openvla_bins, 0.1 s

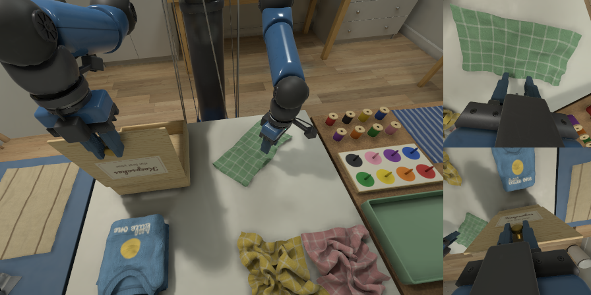R -222 4 404, 4 60 80, -99 12 -4, 25. L 155 -8 666, -3 54 84, 68 -61 41, 36. Base. Camera 609, -4 -58 -81

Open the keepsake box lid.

128 128 128 128 128 128 50 128 128 128 128 128 128 98 128 128 128
